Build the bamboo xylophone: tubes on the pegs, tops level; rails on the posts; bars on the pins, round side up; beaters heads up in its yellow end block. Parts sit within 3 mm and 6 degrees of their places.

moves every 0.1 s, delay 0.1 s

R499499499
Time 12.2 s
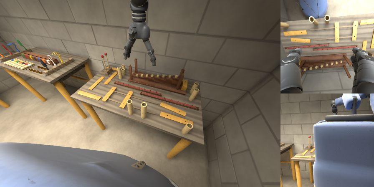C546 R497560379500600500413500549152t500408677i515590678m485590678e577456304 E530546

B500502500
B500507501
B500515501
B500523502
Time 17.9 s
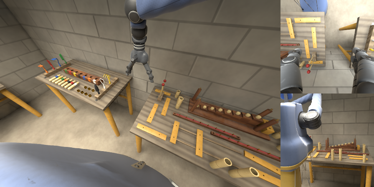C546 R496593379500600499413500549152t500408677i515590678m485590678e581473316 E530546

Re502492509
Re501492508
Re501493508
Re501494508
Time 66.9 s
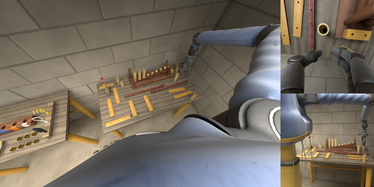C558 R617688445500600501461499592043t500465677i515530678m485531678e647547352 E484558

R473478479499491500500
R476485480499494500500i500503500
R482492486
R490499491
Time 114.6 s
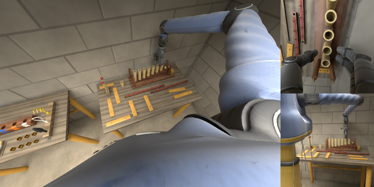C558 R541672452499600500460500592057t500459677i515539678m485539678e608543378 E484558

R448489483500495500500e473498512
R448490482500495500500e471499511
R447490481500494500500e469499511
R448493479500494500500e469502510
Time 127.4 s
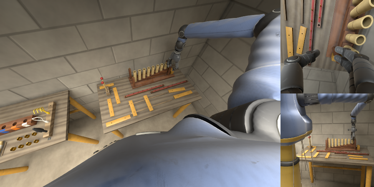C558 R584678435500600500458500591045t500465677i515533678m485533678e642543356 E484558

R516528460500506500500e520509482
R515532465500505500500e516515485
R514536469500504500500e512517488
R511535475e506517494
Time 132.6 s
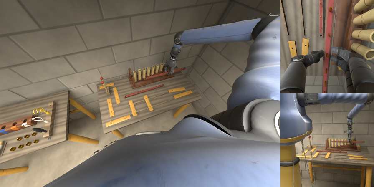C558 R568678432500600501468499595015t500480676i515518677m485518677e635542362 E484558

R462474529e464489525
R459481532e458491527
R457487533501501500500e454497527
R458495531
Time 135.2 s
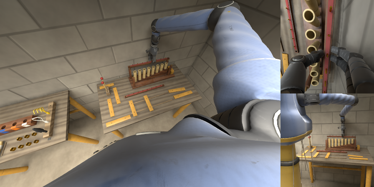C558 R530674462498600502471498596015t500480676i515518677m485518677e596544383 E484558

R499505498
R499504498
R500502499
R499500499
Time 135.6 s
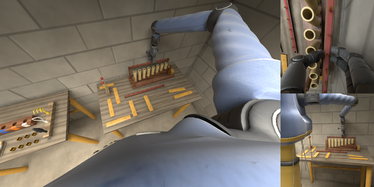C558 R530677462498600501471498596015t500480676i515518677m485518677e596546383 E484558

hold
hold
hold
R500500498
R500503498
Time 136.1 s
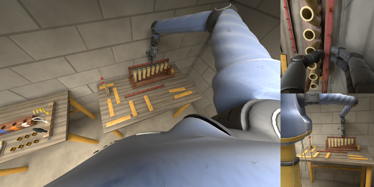C558 R530677462498600501471498596015t500480676i515518677m485518677e596546383 E484558

R499504499
R499503499
hold
hold
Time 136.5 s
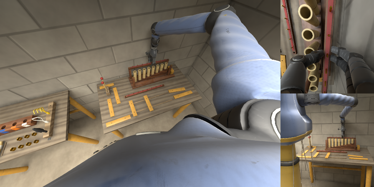C558 R530679462498600502471498596015t500480676i515518677m485518677e595547383 E484558

R499500498t500513495i500489496m500489496
Rt500499500i500499500m500499500
Rt500499500i500501500m500501500
Rt500498500i500503500m500503500
Rt500497500i500504500m500504500
Rt500495500i500506500m500506500
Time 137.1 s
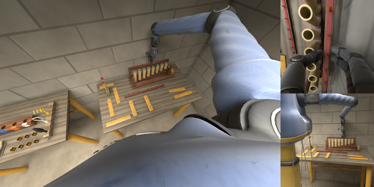C558 R530679462498600501471498596021t500477676i515521678m485521678e595548383 E484558

Rt500495500
hold
hold
hold
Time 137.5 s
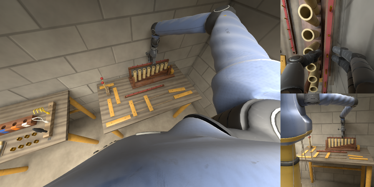C558 R530679462498600501471498596031t500472676i515526678m485526678e595548383 E484558

hold
hold
R500491499t500493500i500507500m500507500
R500483498
R499475496
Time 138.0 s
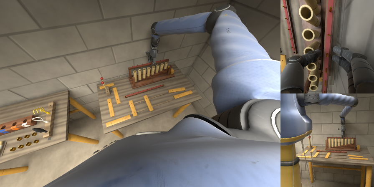C558 R530676462497600502471498596040t500467676i515531678m485530678e596546383 E484558

R498473493e502487499
R495473484
R492476473
R489481462
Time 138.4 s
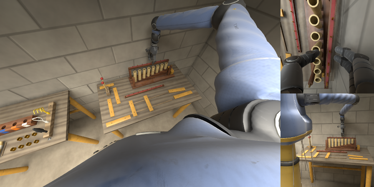C558 R528666456497600502471497596045t500465676i515533678m485533678e601540381 E484558

R488488456e514494494
R487497453499499499500
R487506451
R487517451499499499500
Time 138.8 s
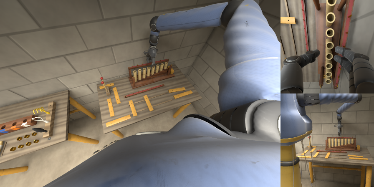C558 R523664436498600502470498595045t500465676i515533678m485533678e608538378 E484558

R488523452499498500500e504513498
R488526454498498500500
R489528456
R489531459499499499500
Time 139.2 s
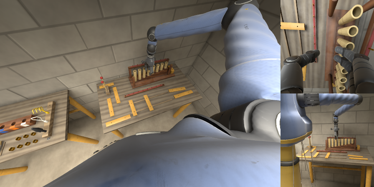C558 R518673417499600501468499595045t500465676i515533678m485533678e609542378 E484558

R489537461
R488538465500499500500e490525503
R489538468500499500500e492523502
R491535473e491521502
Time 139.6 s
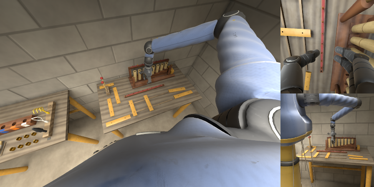C558 R513692402500600501466499594045t500465676i515533678m485533678e605554379 E484558

R494533478
R496525487
R498520493
R499513497
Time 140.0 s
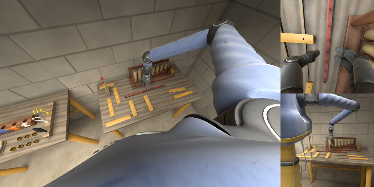C558 R512704396500600500466500594045t500465676i515533678m485533678e603562380 E484558

R499508499
R499504499
hold
R500499499
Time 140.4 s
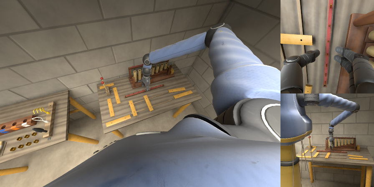C558 R512707396500600500466500594045t500465676i515533678m485533678e602564379 E484558

hold
hold
hold
R497509499t500504500i500496500m500496500
R496521499e492513501
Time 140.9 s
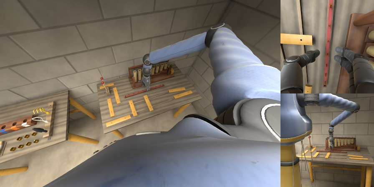C558 R512708396500600500466500594045t500465676i515533678m485533678e602565380 E484558

R497528499i500496500m500496500e490517501
R498528499500500500500t500499500i500500501m500500501e492517500
R500520499t500506499i500495499m500495499
R500509499t500502501i500498500m500498500
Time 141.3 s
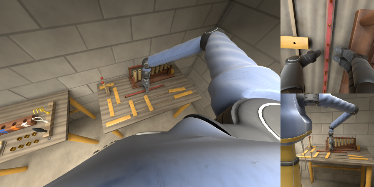C558 R511719396500600500466500594039t500468676i515530678m485530678e598571380 E484558

R500502499t500506499i500495499m500495499
Rt500499501i500500501m500501501
hold
R499499499i500502501
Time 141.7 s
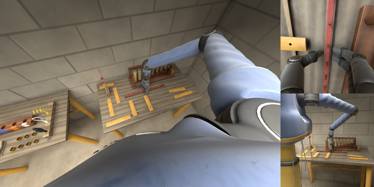C558 R511721396500600500466500594032t500472676i515526678m485527678e598572380 E484558

Rt500503500i500497500m500496500
Rt500505500i500495500m500495500
hold
Rt500505500i500495500m500495500
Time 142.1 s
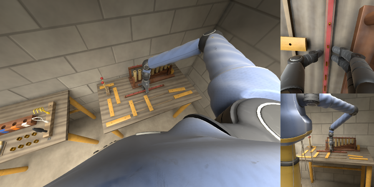C558 R511721396500600500466500594025t500475676i515523678m485523678e598572380 E484558

Rt500505500i500495500m500495500
Rt500505500i500495500m500495500
Rt500501500i500499500m500498500
Rt500510496i500492497m500492497
Rt500520491i500484493m500484493
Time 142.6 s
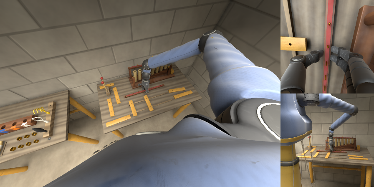C558 R511721396500600500466500594018t500478677i515520678m485520678e598571380 E484558

Rt500528486i500478490m500478490
Ri500479491m500479491
hold
Rt500526488
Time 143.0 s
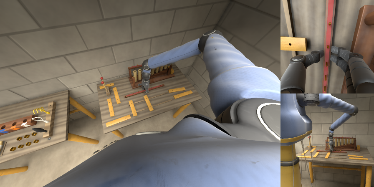C558 R511721396500600500466500594015t500480675i515519677m485518677e598572380 E484558

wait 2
R499490499
R500481499
R501470502
R504462506500499500500e510478500
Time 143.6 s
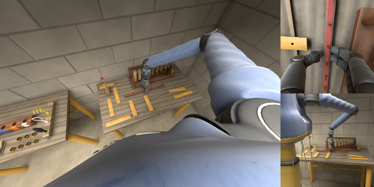C558 R511716396500600500466500594015t500480675i515519677m485518677e600568379 E484558

R506454512e512470500
R508450516500498500500e515469498
R512449522500498500500e517471496
R513451526500498500500e515471496
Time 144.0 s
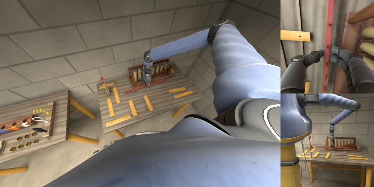C558 R515697402499600501464499593015t500480675i515519677m485518677e607555379 E484558

R516453529501498500500e515472495
R517456531501497499500
R519460533
R520465534500499500500
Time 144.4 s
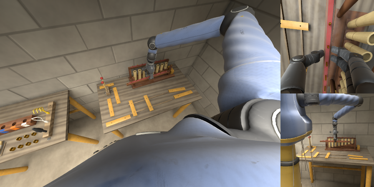C558 R522678416499600502461498592015t500480675i515519677m485518677e612543376 E484558

R521474533500499500500
R520483531e504492498
R514493524e498496501
R509498516e496499502
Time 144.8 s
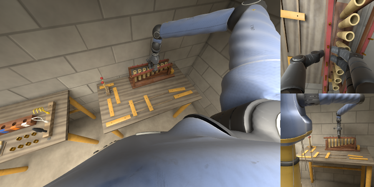C558 R531669430499600501460498592015t500480675i515519677m485518677e615539375 E484558

R504502507
R501504501
R500505498
R500502499501500500500
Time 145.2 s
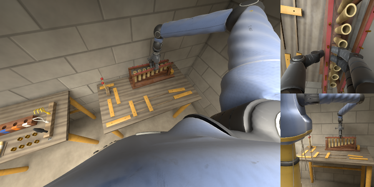C558 R533672433499600501460498592015t500480675i515519677m485518677e614542375 E484558

hold
R499498498
hold
hold
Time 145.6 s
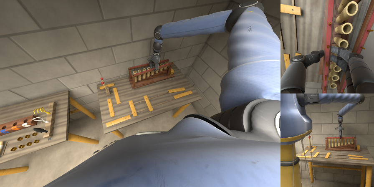C558 R533673433499600502460498591015t500480675i515519677m485518677e614542375 E484558

R498498498501501500500
R498498498501501501500
R498499498
hold
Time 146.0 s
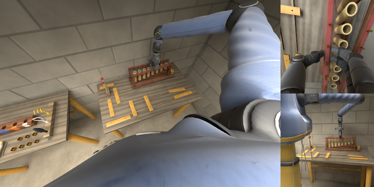C558 R532673433499600503461497592015t500480675i515519677m485518677e615542375 E484558

hold
hold
R500498498
R500498498500501500500
hold
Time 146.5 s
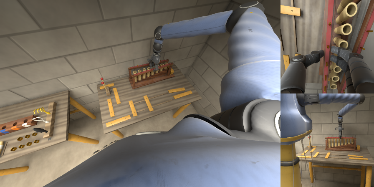C558 R532674433498600503461497592015t500480675i515519677m485518677e615542375 E484558

hold
hold
R499498499500499500500
hold
hold
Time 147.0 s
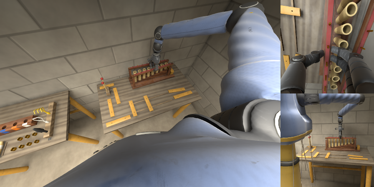C558 R532674433498600503461497592015t500480675i515519677m485518677e615543375 E484558

R499500498
R499503498
R499504499
R500504499
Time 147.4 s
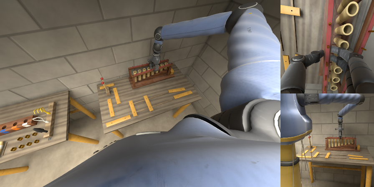C558 R532675433498600503461497592015t500480675i515519677m485518677e615544375 E484558

R500503499
R499502498
hold
hold
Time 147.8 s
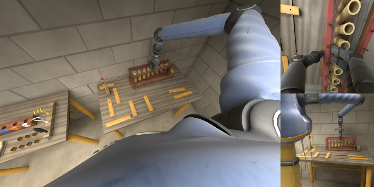C558 R532677433498600503461497592015t500480675i515519677m485518677e614544375 E484558

hold
R499501498
R499504498
R499504498
R499503498
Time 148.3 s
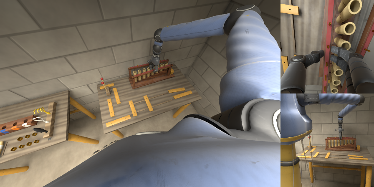C558 R532679433498600503461497592015t500481675i515519677m485519677e614545375 E484558

R499501498
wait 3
R499498498t500513495i500489496m500489496
Rt500499500i500499500m500499500
Rt500498500i500501500m500501500
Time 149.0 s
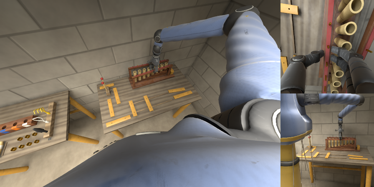C558 R532679433498600503461497592017t500480676i515520678m485519678e614546375 E484558

Rt500497500i500502500m500502500
Rt500497500i500503500m500503500
Rt500495500i500505500m500505500
Rm500505500
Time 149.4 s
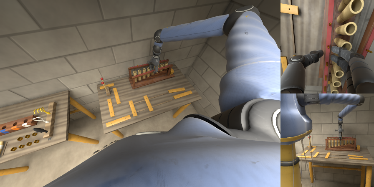C558 R532679433498600503461497592024t500476676i515523678m485523678e614546375 E484558

Rt500497501
hold
R499499499t500499501i500501500
hold
R499498499
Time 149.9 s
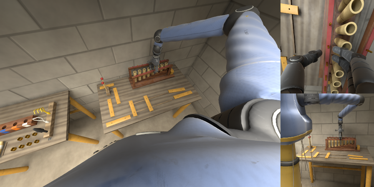C558 R532680433498600503461497592031t500472677i515526678m485526678e614546375 E484558

hold
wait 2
R499491499t500492500i500508500m500508500
R499481498500499500500t500491500i500509500m500509500
R498471498500495500500
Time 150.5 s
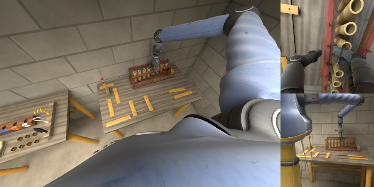C558 R532677433498600503460497592038t500469677i515530678m485530678e615544375 E484558

R495466497500490499500e497480501
R487465497500486499500
R479468496500483499500
R474474496499482500500
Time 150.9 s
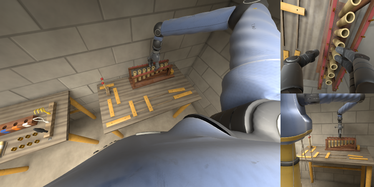C558 R528665432498600503446497584049t500463677i515535678m485535678e613536376 E484558

R470480495499481500500
R469487494500481499500e476492510
R468493493500481499500e475492510
R468496493500481500500e473494510
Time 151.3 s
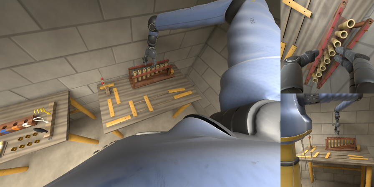C558 R516657431498600502425497566049t500463677i515535678m485535678e604531379 E484558

R468499494500482500500
R470502493500482500500
R470504493500481500500
R472506494500481500500
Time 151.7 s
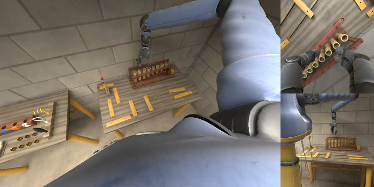C558 R504657428498600501409498542049t500463677i515535678m485535678e594530383 E484558

R472506494500481500500
R472507494500481500500e474501507
R473507493500482500500
R473507493500482500500
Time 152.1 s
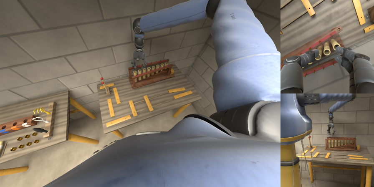C558 R492661426498600500401498515049t500463677i515535678m485535678e583530386 E484558

R474508494500482500500
R475509494501481500500
R475509494501481500500
R475508494500481500500e473501504
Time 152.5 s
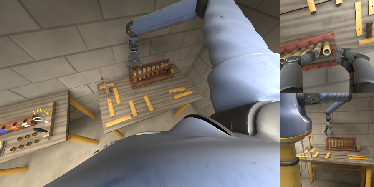C558 R481665424498600500401498487049t500463677i515535678m485535678e572531388 E484558

R475509494500482500500
R475510494501482500500
R475510493501481500500
R475510494500481500500
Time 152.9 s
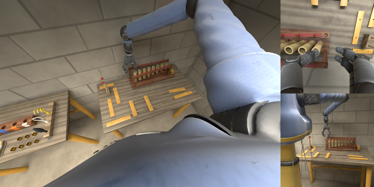C558 R471670422499600500408498461049t500463677i515535678m485535678e561532389 E484558

R476511494500482500500
R476512494501481500500e470505501
R476512495501481500500e468503500
R475512496501481500500e470507500
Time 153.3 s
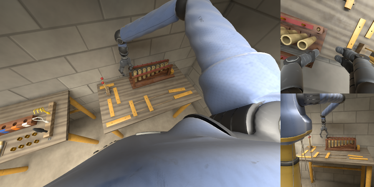C558 R460676420499600499423499436049t500463677i515535678m485535678e548533390 E484558

R476513495500482500500e470509499
R477512496500482500500
R476515496501481500500
R476514497501481500500
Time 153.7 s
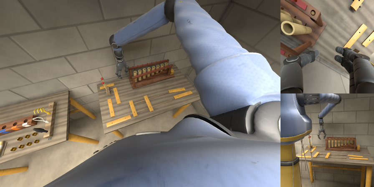C558 R451682419500600499444499417049t500463677i515535678m485535678e536536389 E484558

R477516497501482500500
R476517497501482500500e476522498
R476517498501481500500e476525497
R476518499500481500500
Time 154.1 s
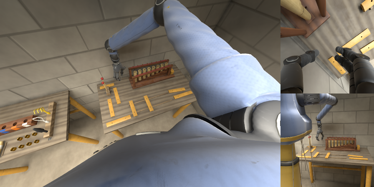C558 R441690418500600499468499405049t500463677i515535678m485535678e525543388 E484558

R476519500500482500500e471522493
R475519500501482500500e474529493
R475520500501481500500e473528491
R473520501501481501500e471529490
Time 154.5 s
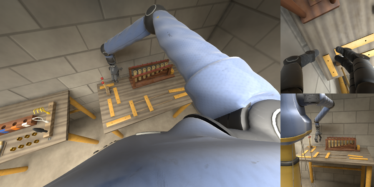C558 R430698419500600499496499400049t500463677i515535678m485535678e514552385 E484558

R471522500501482500500e468530486
R470519500501482500500e464529485
R469516499501483500500e467529483
R476512498501487500500
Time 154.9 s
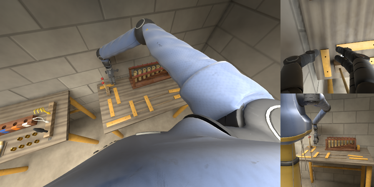C558 R418707420500600499524499403049t500463677i515535678m485535678e500563379 E484558

R484508498501492501500
R491505499
R498506499
R500505498501500500500
